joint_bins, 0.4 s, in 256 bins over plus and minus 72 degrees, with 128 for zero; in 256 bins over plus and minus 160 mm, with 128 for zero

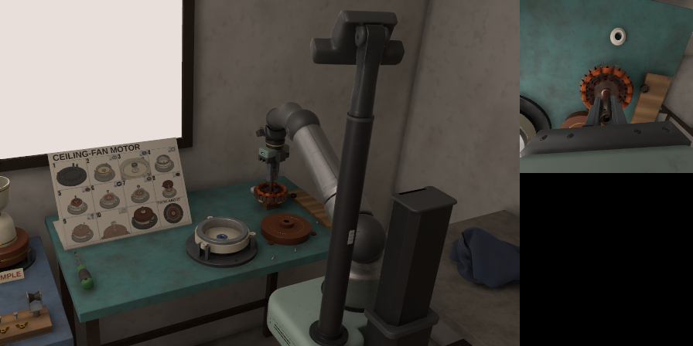R joints 2 59 -22 55 20 69 -36, 713 -134 917, 0 1 -100, 26 -97 -1, 16. Torso joints 520. Camera -845 797 1748, 79 -45 -41, -47 -88 6

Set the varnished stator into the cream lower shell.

128 127 128 128 128 129 128 0 128
